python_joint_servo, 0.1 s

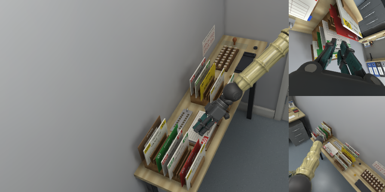R joints 142 33 37 117 -36 -6 11, 744 -7 190, 44 67 -60, -54 73 42, 15. Torso joints 458. Base. Camera 367 791 1317, 46 -55 -70, -85 -49 -17
arm.servo_j([2.471, 0.573, 0.642, 2.043, -0.637, -0.107, 0.185])
arm.gripper.move(0.015)
torso.move(0.458)
base.move(0.000, 0.000, 0.000)

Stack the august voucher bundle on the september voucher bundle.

arm.servo_j([2.396, 0.529, 0.795, 1.865, -0.621, -0.474, -0.023])
torso.move(0.457)
